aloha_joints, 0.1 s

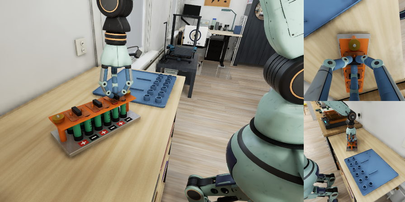R joints -8 14 106 3 49 -122, 433 84 102, 0 7 -100, -62 78 6, 14, tips 0 -14 146, 12 5 146, -15 8 148. Torso joints 201. Base. Camera 168 508 353, 28 -83 -49, -93 -35 6
[-0.148, 0.249, 1.856, 0.059, 0.851, -2.130, 0.10, 0.000, -0.014, 0.146, 0.012, 0.005, 0.146, -0.015, 0.008, 0.148, 0.201, 0.000, 0.000, 0.000]

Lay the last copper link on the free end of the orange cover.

[-0.148, 0.244, 1.853, 0.059, 0.858, -2.129, 0.14, 0.000, -0.018, 0.146, 0.015, 0.007, 0.146, -0.018, 0.010, 0.148, 0.201, 0.000, 0.000, 0.000]
